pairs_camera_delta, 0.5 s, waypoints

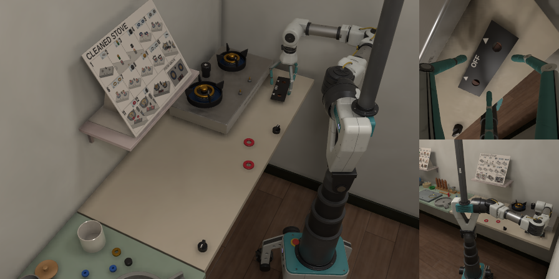R 372 -270 2247, 0 71 70, 95 22 -22, 113, tips 0 -62 200, 54 31 200, -55 32 200. Base. Camera 1434, 0 -71 -70

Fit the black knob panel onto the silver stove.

position x=+0 y=+16 z=+14 grip=+1 thumb thumb_x=+0 thumb_y=+0 thumb_z=+0 index index_x=+0 index_y=+0 index_z=+0 middle middle_x=+0 middle_y=+0 middle_z=+0 | base forward=+0 left=+0 turn_left=+0.0
